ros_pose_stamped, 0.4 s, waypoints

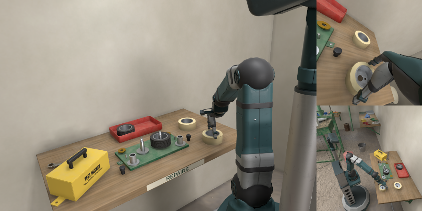R 338 -374 903, 0 0 -100, 57 -82 0, 96, tips 15 -15 122, 21 99 126, 4 108 124. Base. Camera -68 630 1434, 55 -76 -34, -82 -56 -7
pose: {position: {x: 0.3376, y: -0.3744, z: 0.9029}, orientation: {x: -0.955, y: -0.298, z: 0.000, w: 0.002}}
gripper: {position: 0.0960}
thumb: {thumb_x: 0.0153, thumb_y: -0.0154, thumb_z: 0.1216}
index: {index_x: 0.0209, index_y: 0.0986, index_z: 0.1264}
middle: {middle_x: 0.0037, middle_y: 0.1084, middle_z: 0.1244}
base: {forward: 0.0000, left: 0.0000, turn_left: 0.000}

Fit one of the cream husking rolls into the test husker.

pose: {position: {x: 0.3372, y: -0.3746, z: 0.8824}, orientation: {x: -0.954, y: -0.298, z: 0.000, w: 0.000}}
gripper: {position: 0.0839}
thumb: {thumb_x: 0.0153, thumb_y: -0.0089, thumb_z: 0.1239}
index: {index_x: 0.0209, index_y: 0.1042, index_z: 0.1252}
middle: {middle_x: 0.0037, middle_y: 0.1003, middle_z: 0.1252}
